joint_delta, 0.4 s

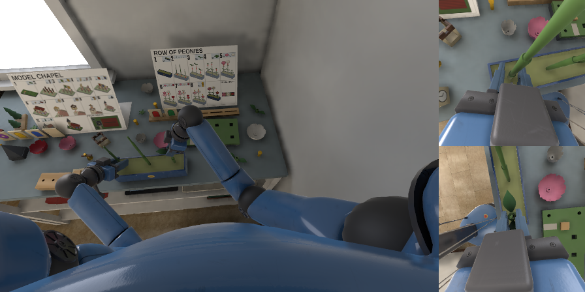R joints -35 21 98 23 -101 -47, 452 155 169, -1 47 -88, 100 1 0, 18. L joints 43 -6 112 40 -84 -60, 455 375 102, 66 -25 -71, -35 -94 0, 30. Torso joints 688. Base. Camera 96 -6 817, 49 -4 -87, -9 -100 0

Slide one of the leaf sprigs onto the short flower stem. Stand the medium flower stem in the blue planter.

R500499499500502499482 L555485549518440482504 B500500500
